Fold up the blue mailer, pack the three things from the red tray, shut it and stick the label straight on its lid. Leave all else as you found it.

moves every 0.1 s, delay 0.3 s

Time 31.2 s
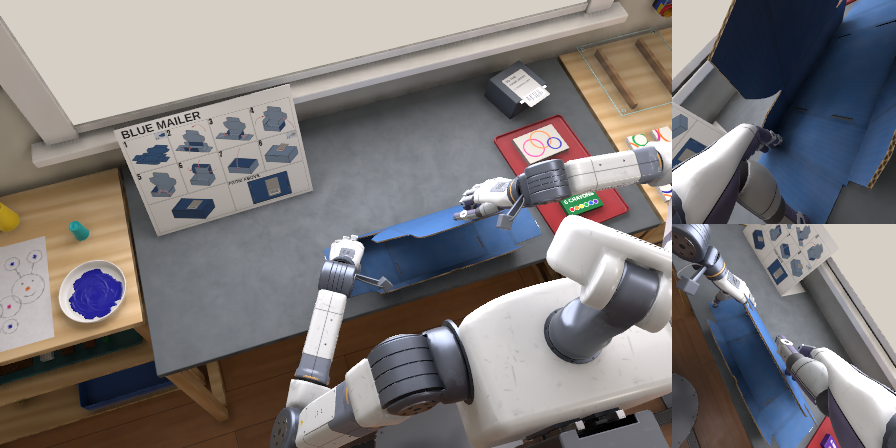C563 R582776391515598485429521567000t564596579i523580605m505584611r487578606l468569591e673734398 L510834386500600503478503403096t515510622i521396625m504394626r487393622l472396602e483792283

R490495559508500508500
R496501559508500507500 Lm500502500
R502505559507500507500
R510508556506500506500e510504494
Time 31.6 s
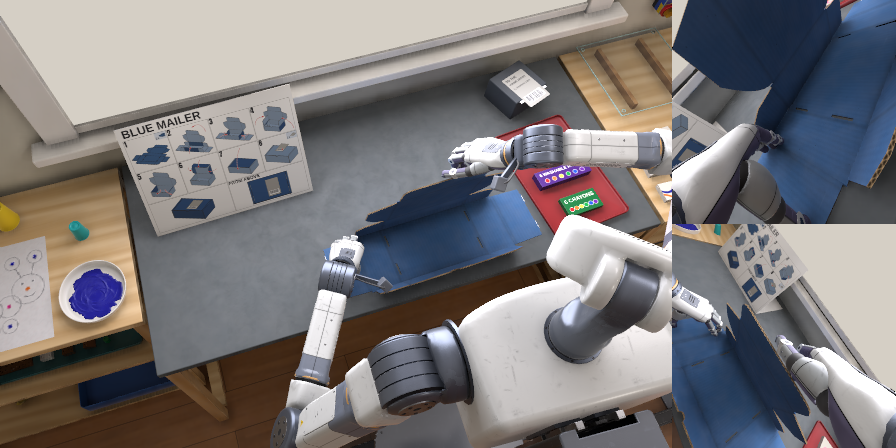C563 R575770413505600495427507568000t564596579i523580605m505584611r487578606l468569591e674731398 L510834386500600503478503403096t515510622i521396625m504393626r487393622l472396602e483791283

R519510552505500506500
R529510544504500504500
R535508536503500503500
R525504522
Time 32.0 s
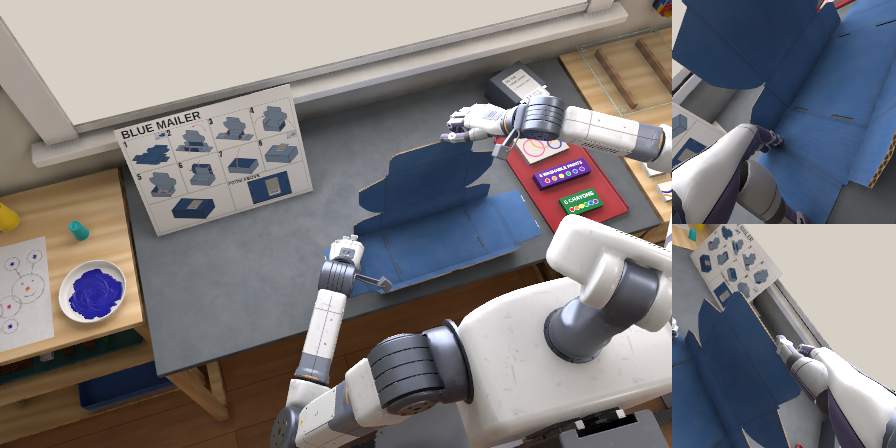C563 R577772436496600504427494568000t564596579i523580605m505584611r487578606l468569591e676733396 L510834386500600503478503403096t515510622i521396625m504393625r487393622l472396602e483792283

hold
Lm500502501
hold
Lt501498500
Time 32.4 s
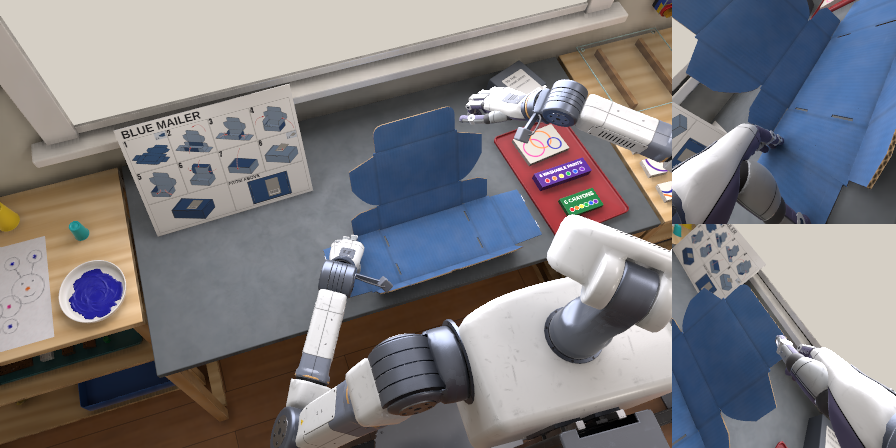C563 R588774449492599507427489568000t564596579i523580605m505584611r487578606l468569591e683734392 L510834386500600503478502403096t515510622i521396625m504393625r487393622l472396602e483792283

hold
Rt505494504i500502504
Rt513471519i499508514m500504504r500503504l500501502
Rt502439537i499520518m500509508r500511511l501508509 Lm499503502
Rt469415541i498519514m499516511r500517514l503523514
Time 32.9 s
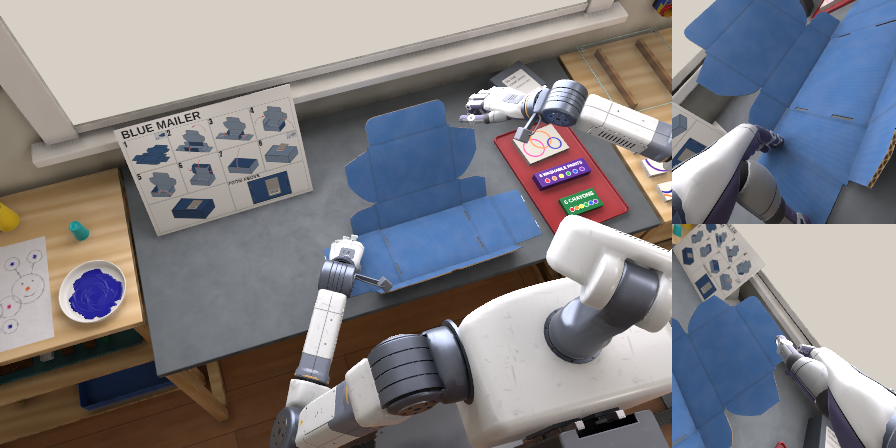C563 R588774448492599508427489568000t564596579i523580605m505584611r487578606l468569591e683734392 L510834386500600503478502403096t515510622i521396625m504393625r487393622l472396602e483792283

Rt446420526i499514505m499515509r501520511l503531509
Rt452448509i499505501r501517505l502528500
Rt474473498i500503500m500506503l502513497
Rt490489497r500505500l501503499
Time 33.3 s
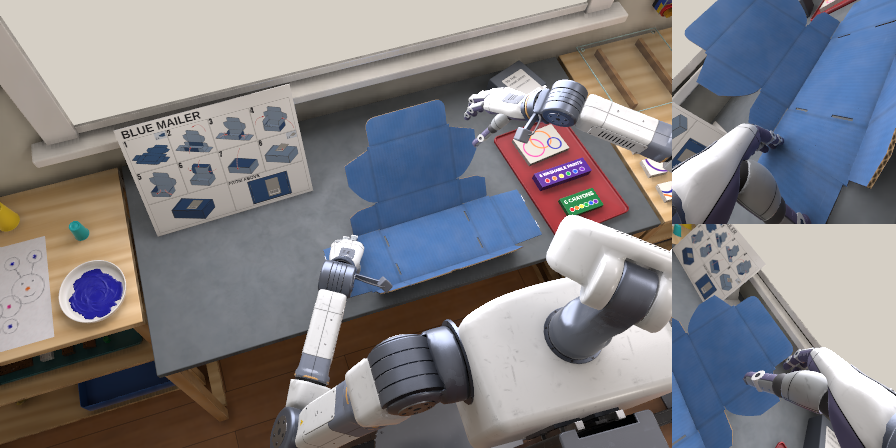C563 R588774448492599508427489568057t558527621i521602624m504597621r487593619l470585604e683734392 L510834386500600503477503403096t515510622i521396625m504394626r487393622l472396602e483792283

Rt494496499
Rt494499499m500501500
Lm500502501
Rt498500500
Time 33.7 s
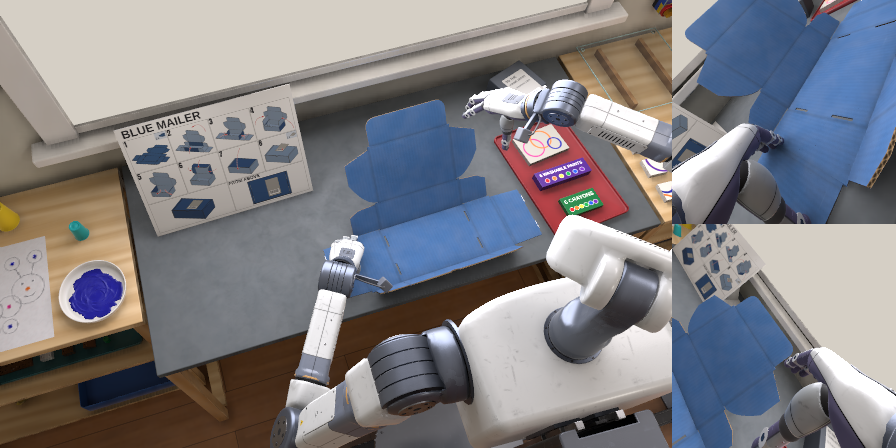C563 R588774448492599508427489568096t520488623i521606624m504606626r488607621l471605602e683734392 L510834386500600503477503403096t515510622i521396625m504394626r487393622l472396602e483792283

hold
R500503494499501500500t500517502i500488502m500488500r500487500l500491504 L499499499t500479504i500512501m500513500r500512500l500509504
R502506481499502499500t500517502 L499484500t500480503m500512500
R504509466498502498500i500486501m500489500r500488500l500493504 L493472507501504499500i500512500r500511500
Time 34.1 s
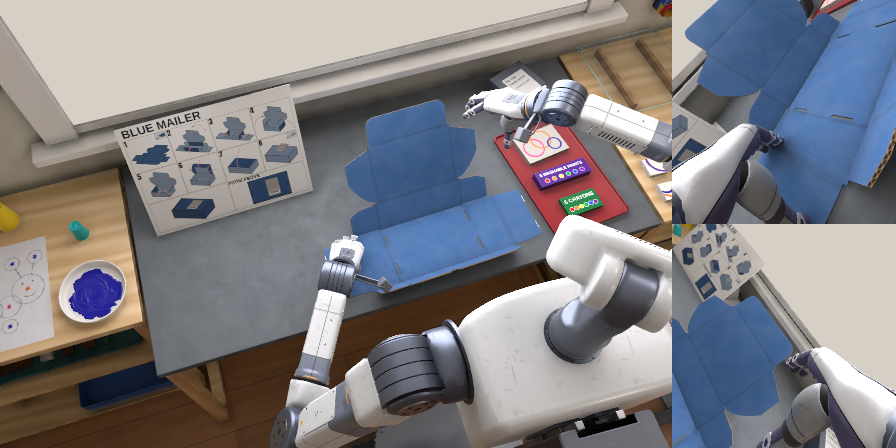C563 R588774448492599508427489568096t515488623i521606624m504606625r488607621l472604602e683734392 L510834386500600503477503403096t515510622i521396625m504394626r487393622l472396602e483792283

R506510454497503497500t500508499i500491499m500488500r500488500l500493503 L482469518506509497500t499493499i500508499m500511499r500512500l501507503
R506513448496503496500t500507499i500491499m500488500r500489500l501490503e513500490 L473477526510513496500t499496499i500510499m500511499r500512500l501514503
R505515447496503496500t500504500i500497500m500495500r500495500e511500491 L468485532512515495500t500496500i500511500m500512500r500512500
R501517449496502497500t500501500r500497500 L470491530511514495500t500493500i500511500m500512500r500512500l500508501
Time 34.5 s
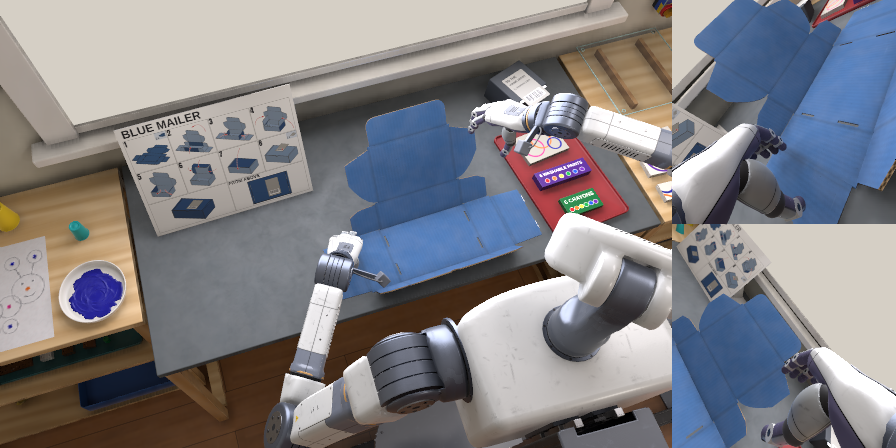C563 R589777439494600506429491570073t515504625i521592626m504594625r488594621l472596607e686735390 L509827388501600504474504403068t516490625i521409626m504405626r488406622l472404606e481790284

R497522450497502497500t500509500i500495500m500498500 L475494525509512496500t500498500i500505500m500505500r500505500l500505500
R493527452498501498500t500502500i500496500r500498500 L484497516507508498500t500498500i500504500m500505500r500505500l500505500
R488531455t501512499i500494500m500495499 L493498507t500502500i501500500m500500501l500504500
R485533458499499499500t500497500i500500499m500499500 Lt501486498i500508499m500504499
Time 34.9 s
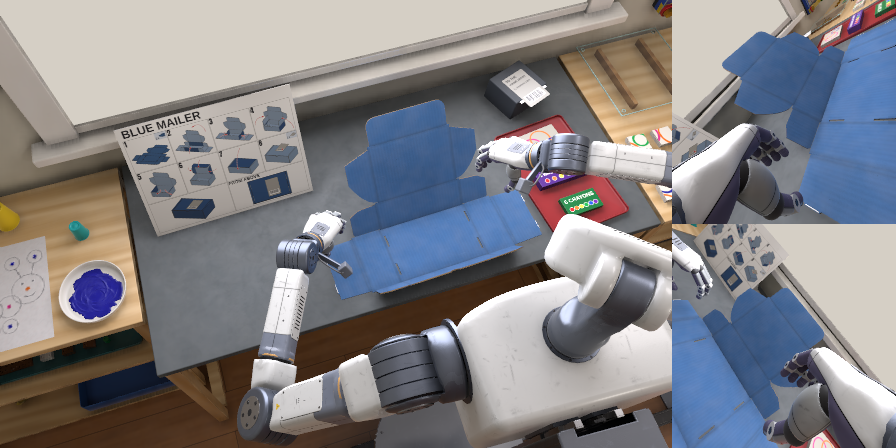C563 R590783418499600501431498573062t515509625i521587626m504587626r488585621l473586609e690736386 L497821400509598517457520412048t515484625i521422625m504421625r488421622l473418609e469783290

R483535459i500501500 L500500500t500497500i500501500m500502500
R483535459499499499500 Lt501488498i500507499m500505499
R483535459e479531500 L500501500t499505501i500497501m500500501
R485536465e480529498
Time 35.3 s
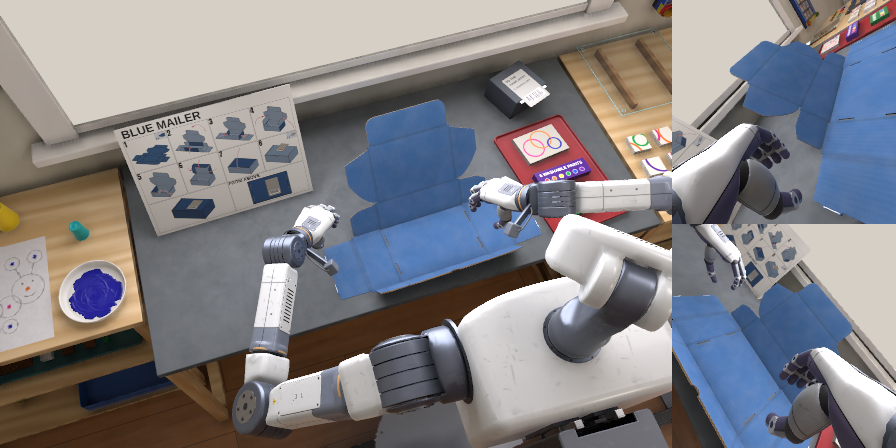C563 R586795400500600500431500573051t515516624i521581625m504583625r488584621l473586609e687745386 L494820404511597522453524415038t515479624i521427625m504424625r488424622l473422609e467781293

R487539475499500500500
R491541489498500499500 L502503505501501499500
R494542501497499499500 L505508515502502498500
R496540510497499499500 L509514524502502498500
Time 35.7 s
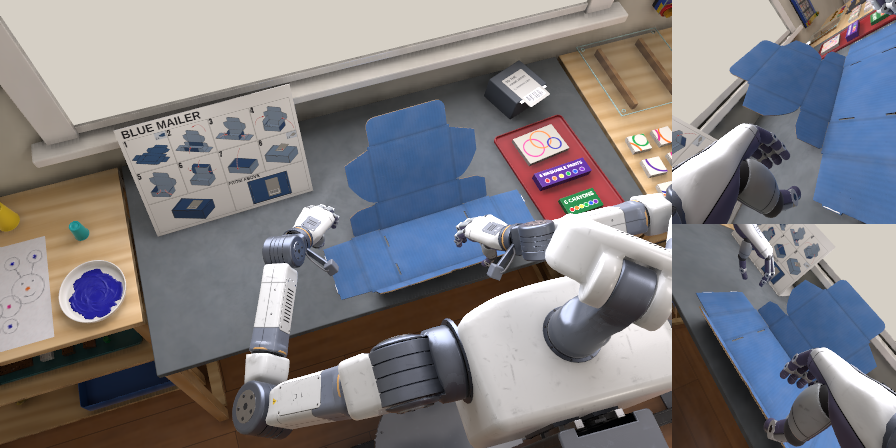C563 R579810384501600499431501572057t515511624i521583626m504583626r488584621l473586609e678757386 L494820404511597521453524415040t515480625i521426626m504425626r488424622l473422609e467781293

R496536514498500499500 L514517528501502499500
R496530513498500500500e493505500 L518519526498502502500
R497524509 L521519520494501504500
R498516506 L521517514492500505500
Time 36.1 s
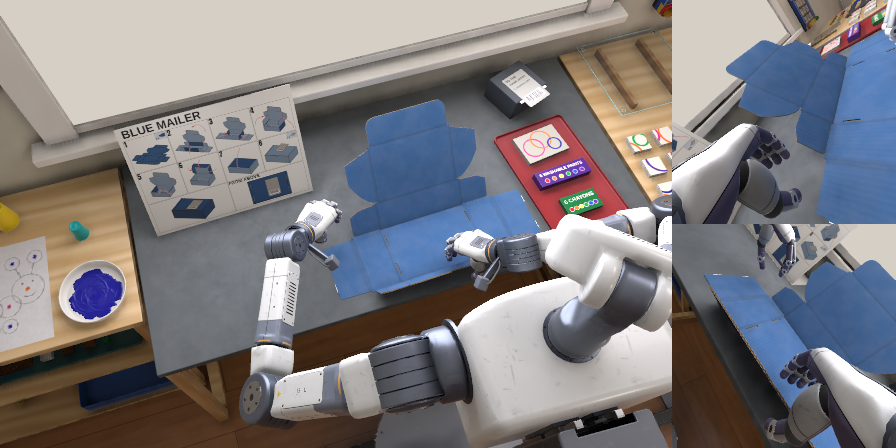C563 R577826385503600495431505572057t515511624i521583626m504583626r488584621l473586609e675765383 L497824410514596523451527417042t515482625i521425626m504425626r488424622l473422609e470783298

R500510501 L517514510493500505500
R502510500 L511509505499500501500
Ri500503500m500504501 L506503498507500495500
Ri500504500m500505501 L503495488511499493500
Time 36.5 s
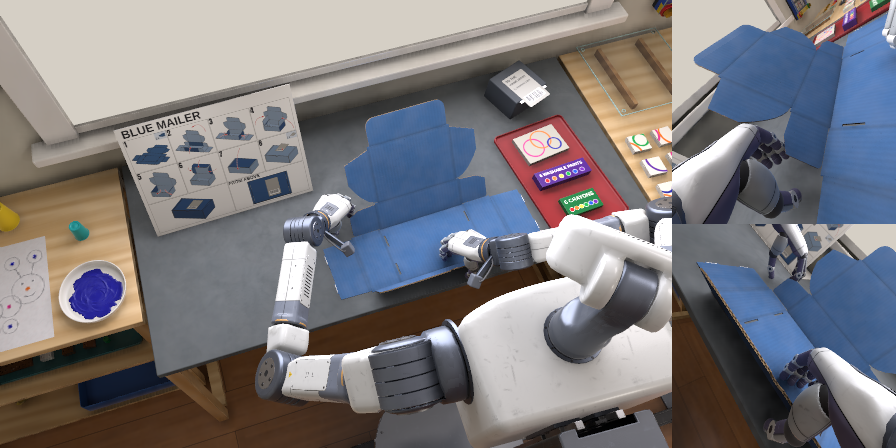C563 R575833388501600495430504572054t515511624i521580625m504580625r488584621l473586609e673767383 L505831417509598515449518416042t515482625i521425626m504425626r488424622l473422609e476786309

Ri500505501 L503487480510498495500e499504465
Ri501506501m500507502 L506485476506497497500
Rm500507502 L509487476503495498500
Ri501506501m500507502 L511490478502493498500
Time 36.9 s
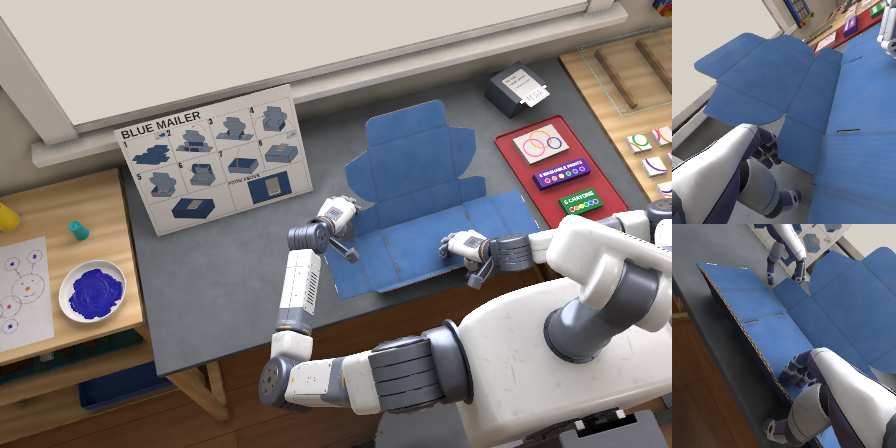C563 R575833388500600496430503572054t515511624i521580625m504580624r488584621l473586609e673767382 L507831415514596524451527417042t514482625i521425626m504425626r488424622l473422609e477788306

Ri501507501m500508502 L514491482502493498500i500500499
L517492487502493499500
Ri501508501m500508502 L520492493501493500500i501500499
Ri501508500m500509502 L522492498500493500500
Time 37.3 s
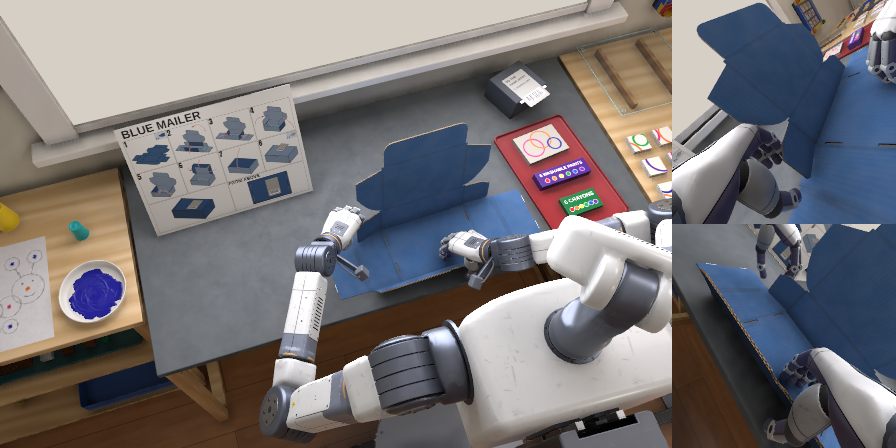C563 R575833388500600496430503572055t515511624i521580625m504580625r488584621l473586609e673767382 L511825405514594530458533415042t514482625i521425626m504425626r488424622l473422609e478789293

Ri501509500 L524493503501493499500
Rm500509502 L524495506501493499500i501499501
Ri501509500m500510502 L523497509501494500500
Ri501509500 L520499510500496500500
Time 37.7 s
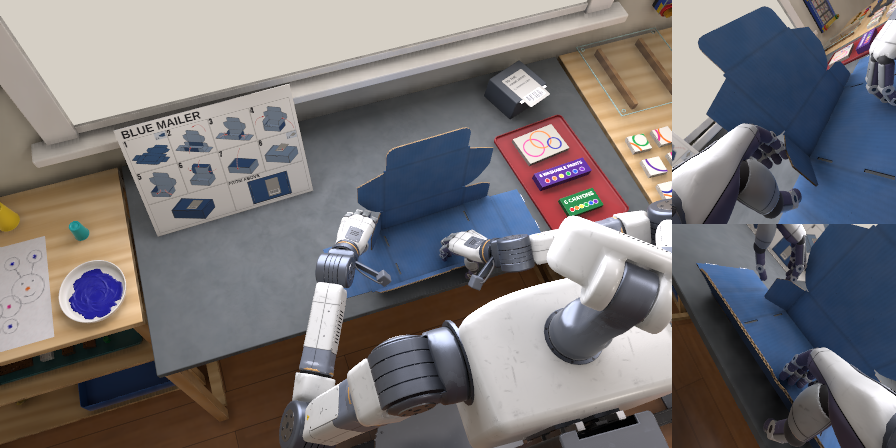C563 R575833388500600496431503572055t515511624i521581626m504581625r488584621l473586609e674767382 L519821402512594533467535412041t514482625i521426625m504425626r488424622l473422609e487794287

Ri501510500 L516501509500497500500
L509502507500498500500i500498500
Rm499510502 L503502504
Rm499511502
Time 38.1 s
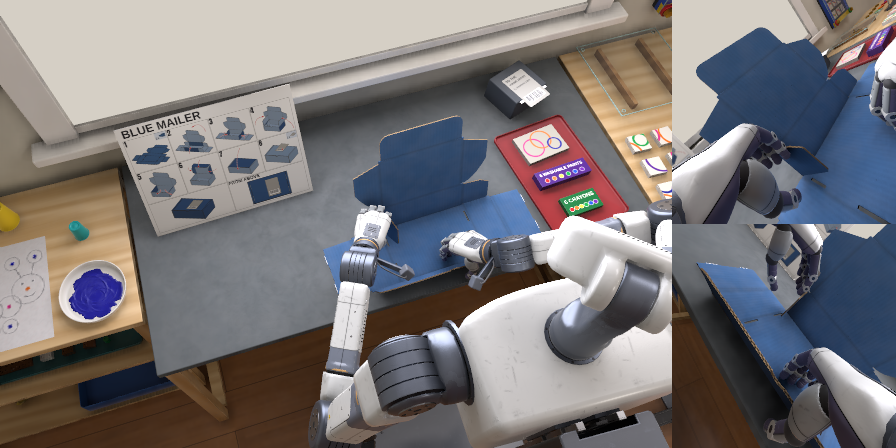C563 R575833388500600496430503572056t515511624i521582625m504582625r488584621l473586609e674767382 L528820405510593535474536410042t514482625i521426625m504425626r488424622l473422609e500800288

L499501502
hold
hold
hold
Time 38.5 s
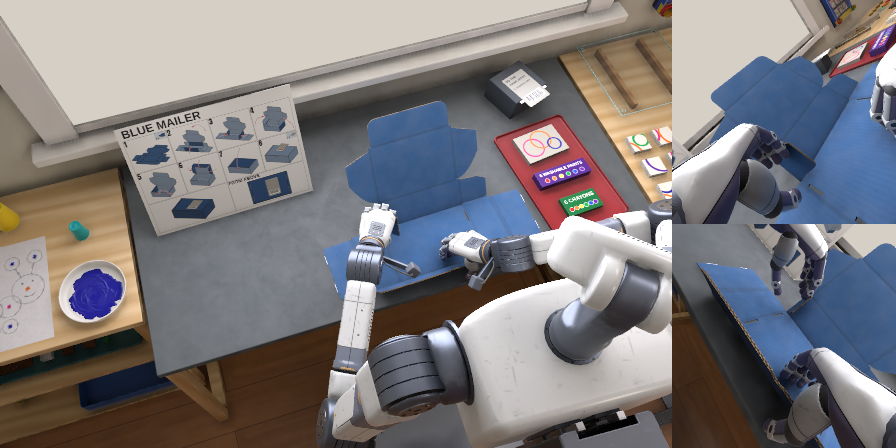C563 R575833388500600496430503572057t515511624i521583625m504582625r488584621l473586609e673767382 L530820406509593535475536410042t514482625i521424625m504425626r488424622l473422609e503801289

Ri500507500m500512502 L499502503
L499503504
L499503503
Li499500500
Ri500506500
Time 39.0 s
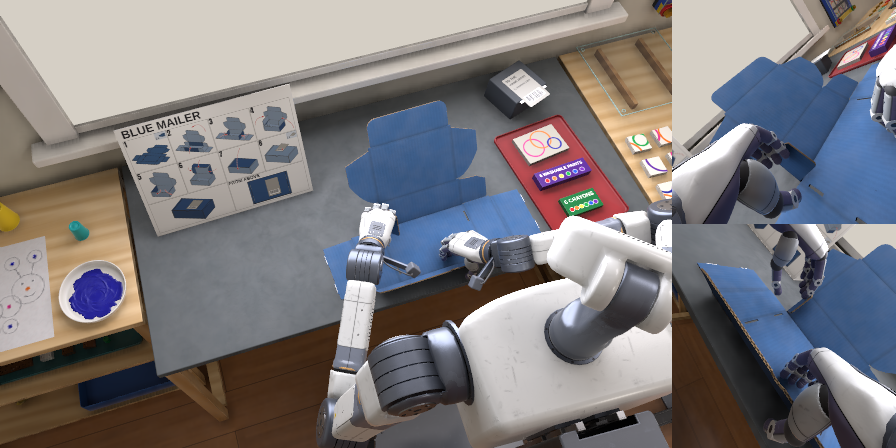C563 R575833388500600496430503572057t515511624i521584625m504582625r488584621l473586609e674767382 L530820406509593535475536410042t514482625i521424625m504425626r488424622l473422609e503801290

Rm500513503 Li500501500
hold
L498501500499500500500
Ri500505500 L495497489498502500500
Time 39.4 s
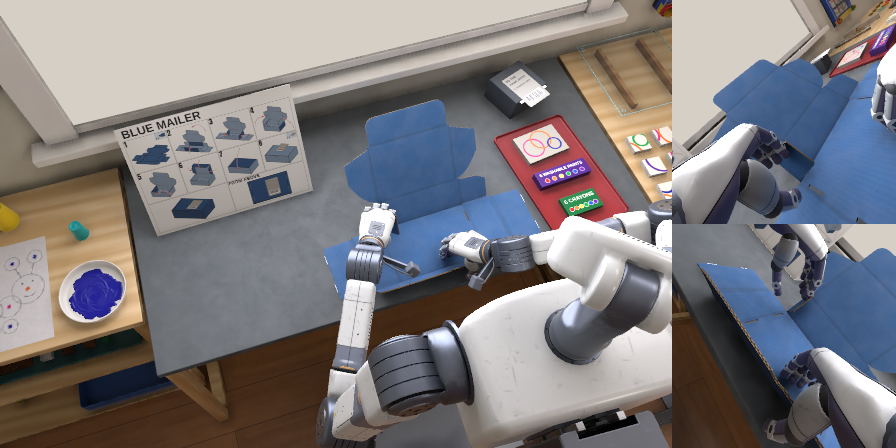C563 R575833388500600496430503572057t515511624i521584625m504582625r488584621l473586609e674767382 L530820406509593535475536410042t514482625i520424625m504425626r488424622l473422609e503801290

L492491475497504501500
Ri500504500m500514503 L491487460495504501500
R501509501497501497500i500503500 L494487451494503501500e486488462
L504491448493500502500
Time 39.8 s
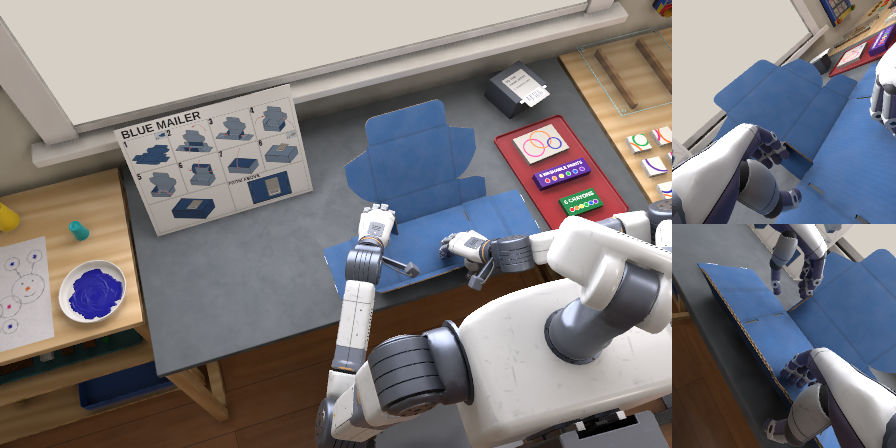C563 R575833388500600496430503572057t515511624i521585626m504582625r488584621l473586609e673767382 L529820405509594534475535410042t514482625i521425625m504425626r488424622l473422609e502801289

Rm500515503 L513495449493497502500
Ri500502500m501515502 L515498457493496502500
L512501468494497501500
Rm500515502 L505516486
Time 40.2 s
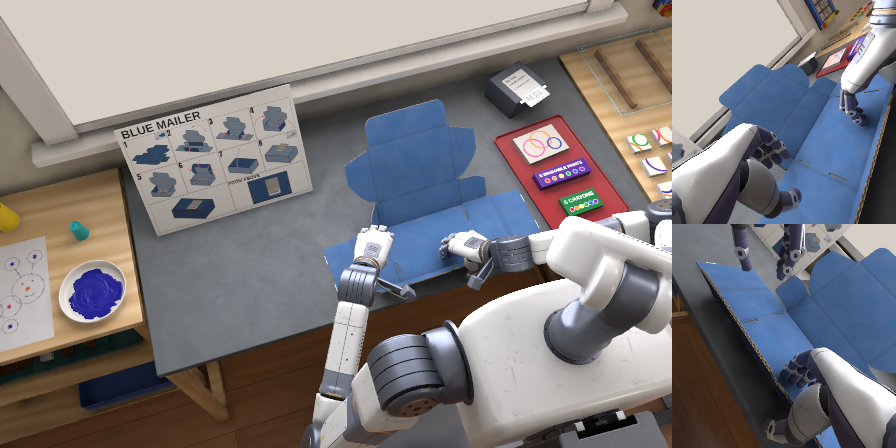C563 R575833388501600496431503572057t515511624i521585626m504582625r488584621l473586609e673767382 L527815386509596527471529409042t514482625i521425625m504425626r488424622l473422609e497796274

Ri500500499m500515502 L500532500
L497541507499500500500
Ri500499500m500516502 L497539509
L497524510
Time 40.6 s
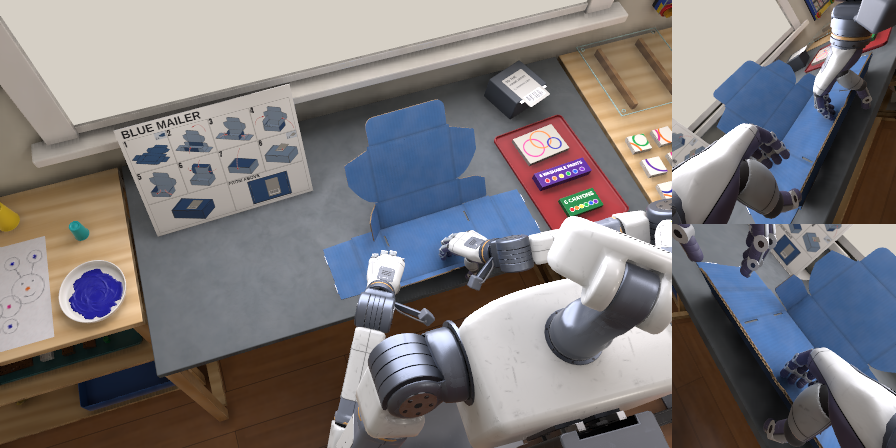C563 R575833388501600496431504572058t515511624i521586626m504582625r488584621l473586609e673767382 L532816371506598521474522406042t514482625i521425625m504425626r488424622l473422609e502794262

Ri499498501m500517503 L497506511
L496496513500504500500
Ri499497500 L496494514500509500500
L497493518500514500500
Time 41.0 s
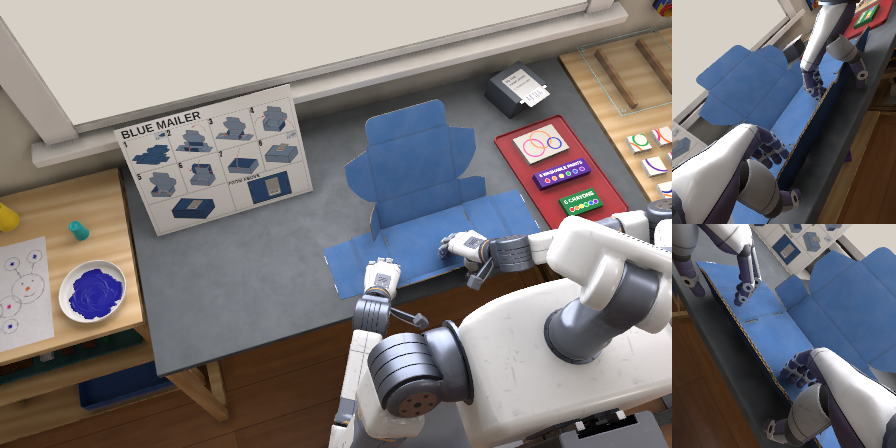C563 R575833388501600496431504572058t515511624i521585625m504582625r488584621l473586609e673767382 L531830374506598520474521406042t514482625i521425625m504425626r488424622l473422609e503794262

Ri500496500m500517502 L500492521500517500500
L503492523500519500500t500499499
L507492523500519500500e473495540
L512493521499519500500e481496540
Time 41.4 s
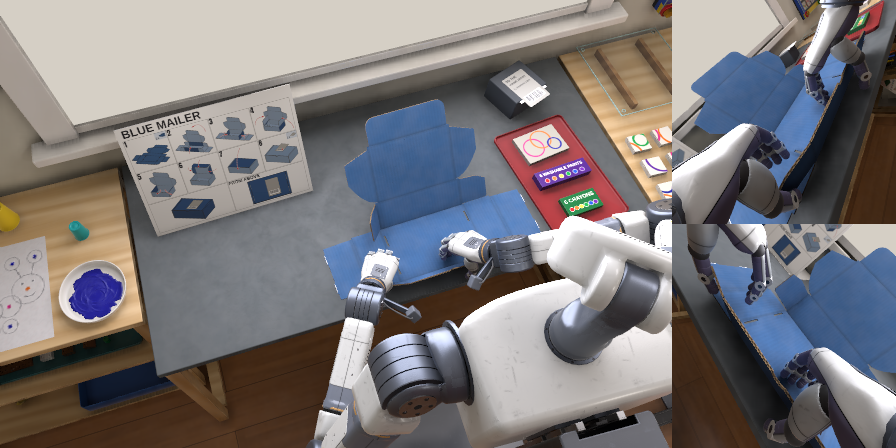C563 R575833388501600496431504572057t515511624i521584625m504582625r488584621l473586609e673767382 L531827379508598520464521409042t515482625i521425625m504425626r488424622l473422609e494794270

Ri500497500m500518502 L516493518499519500500t500497500e486496538
L519494515500520499500e490496536
L521495512500520499500
L522497508500518499500t500497500
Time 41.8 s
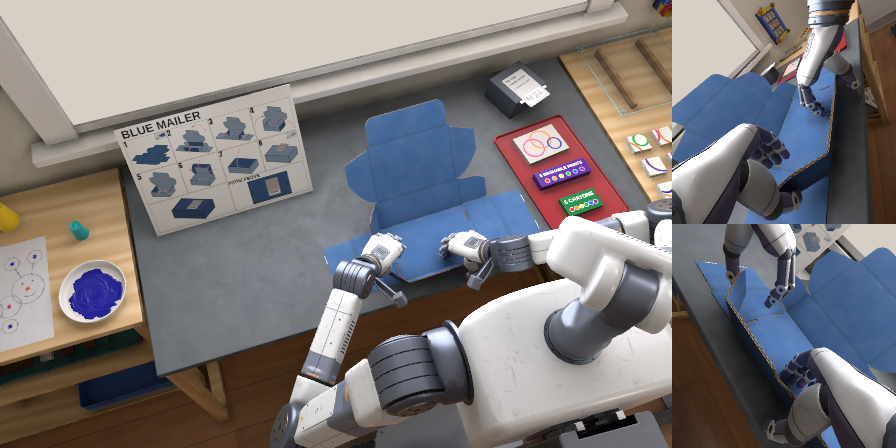C563 R575833388501600496431504572057t515511624i521583625m504582625r488584621l473586609e673767382 L534824387512598517441521422043t515483624i521425625m504425626r488424622l473422609e483792286

Ri501498500 L521499506500516500500
L518501503500513500500
Rm500518502 L513501502500510500500
L500497501499500499500
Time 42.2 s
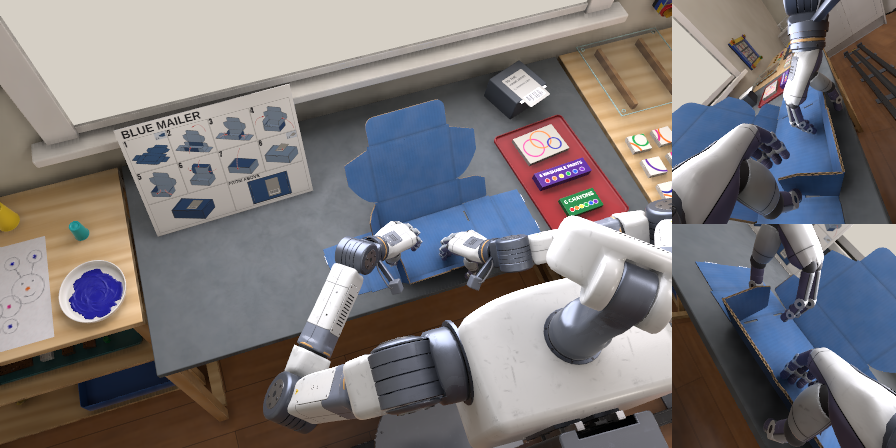C563 R575833388501600496431504572057t515511624i521583625m504582625r488584621l473586609e673767382 L542822391516598513423521440042t515482624i521425625m504425626r488424622l473422609e480790300

L486492501499490499500
Rm499518503 L477487498500483500500
Ri500499500 L476484495500481500500
L478479492500482500500
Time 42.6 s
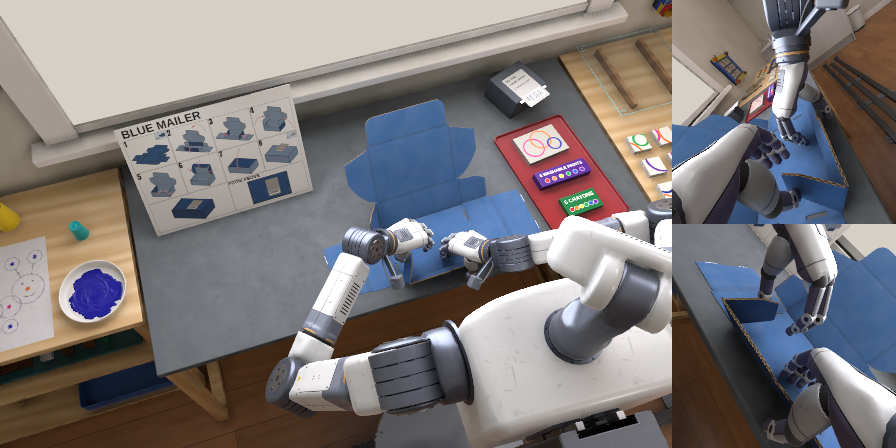C563 R575833388501600496431504572057t515511624i521582625m504583625r488584621l473586609e673767382 L547821392518598511416521451041t515481624i521425625m504425626r488424622l473422609e480790305

L480476492500485500500t500500499
Ri500501500 L477486494500496500500t500501500
Rm500518502 L471499496500507499500e478483491
L462509497500515499500e472476493
